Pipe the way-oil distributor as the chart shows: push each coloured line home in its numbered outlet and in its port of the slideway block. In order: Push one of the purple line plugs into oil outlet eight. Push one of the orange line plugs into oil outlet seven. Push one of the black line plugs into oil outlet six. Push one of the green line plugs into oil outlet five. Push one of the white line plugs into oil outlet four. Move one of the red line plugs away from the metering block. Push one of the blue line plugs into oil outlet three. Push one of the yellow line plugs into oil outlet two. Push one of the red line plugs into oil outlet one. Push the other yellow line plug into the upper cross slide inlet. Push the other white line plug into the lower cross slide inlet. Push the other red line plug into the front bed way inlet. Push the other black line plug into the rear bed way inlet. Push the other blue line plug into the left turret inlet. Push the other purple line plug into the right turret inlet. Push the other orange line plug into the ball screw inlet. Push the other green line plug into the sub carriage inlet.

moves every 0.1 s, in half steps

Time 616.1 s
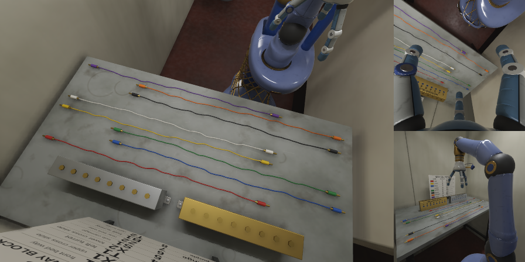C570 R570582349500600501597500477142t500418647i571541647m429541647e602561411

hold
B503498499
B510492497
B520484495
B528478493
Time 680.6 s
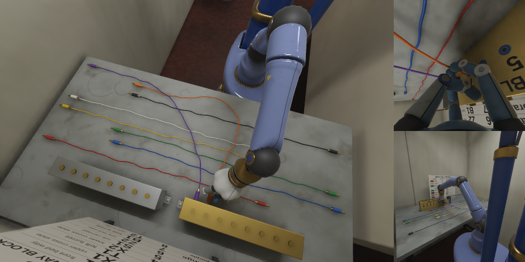C570 R513654252462588472484464408025t500528600i506485637m493484635e556579345

hold
hold
R497504486
hold
R498504488t500489517i495514496m506514497
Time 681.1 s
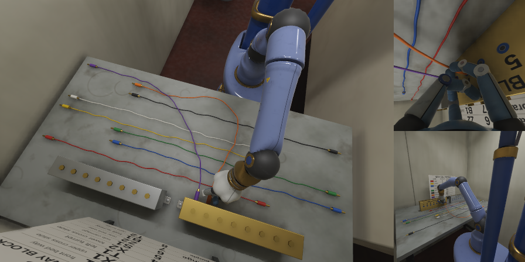C570 R513654251462588472485464408025t500528601i506485637m493484635e556579344

R501504498t500467531i502521495m498520497
R505504509t500464528i509526493m492526496
R508502516t500467516i515527493m486528496
R509496521t500474509i511515495m488525496
R506488522t500485504i505504501m495508501
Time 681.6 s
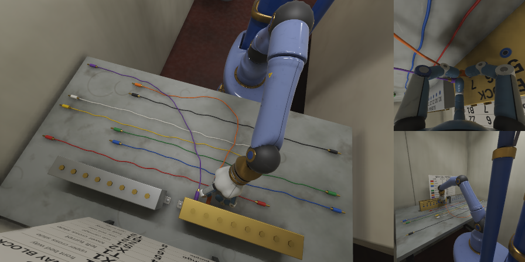C570 R515655254462588471485463408022t500488631i518514628m482512629e557576348

R504476517i500497504m500498504
R506464518i498496504m503495504
R512452522500498500500m503496502
R541452532499486497500m502498500
R571458538500472494500i499499500
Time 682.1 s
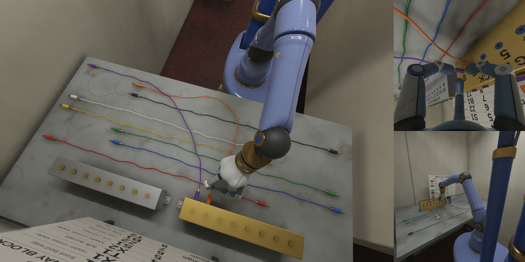C570 R519645260463588469489463408025t500480633i518511633m482511633e559570357

R596474540501462492500
R608496537501458492500
R616506534501458492500
R617510532502458490500
R616512529502456490500
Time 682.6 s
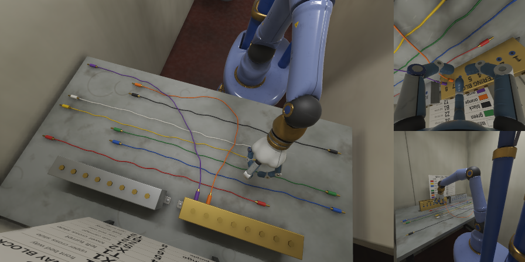C570 R549643269483590459521462410024t500481633i517510633m483510632e565563373

R616512529504456491500
R619512533505456489500
R618512530505456489500
R618512530506456492500
R619512531506454492500
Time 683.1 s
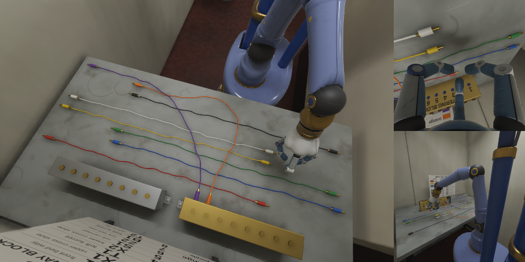C570 R581646277506591460552462423024t500481633i517510633m483510632e568562379

R619514531506454492500
R618512528508456492500
R618512528508456492500
R618514530508456492500
R612520528507458494500
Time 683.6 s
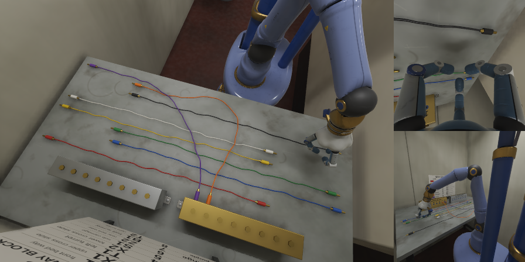C570 R613650286526592472577463448024t500481633i517510633m483510632e570563374

R603528524507460494500
R585536520507466494500
R565540515506472496500
R542536509503480497500
R527530507503488499500
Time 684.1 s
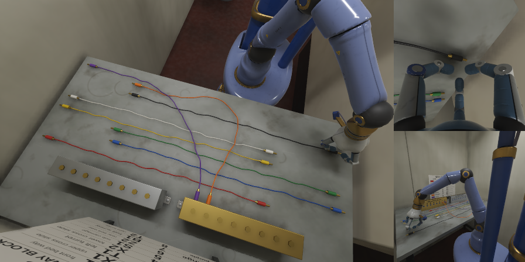C570 R634659290535593486588463470024t500481633i517510633m483510632e572567362

R513516505501494498500
hold
R498500499
hold
hold
